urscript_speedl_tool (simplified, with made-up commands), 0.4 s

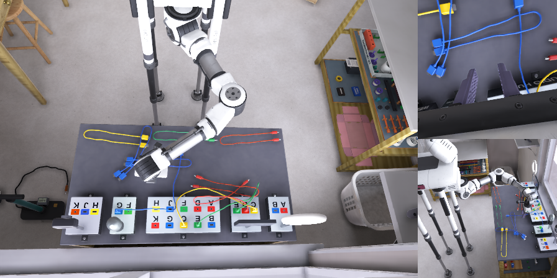R -102 1081 312, 1 97 24, 100 -1 -2, 36. Base. Camera 1980, 9 92 39, 99 -10 0

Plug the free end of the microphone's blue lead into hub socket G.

speedl(in_tool([0.113, 0.166, 0.132, -0.02, 0.98, 0.05]), a=5)
rq_move(172)
set_base([0.000, 0.000, 0.000])
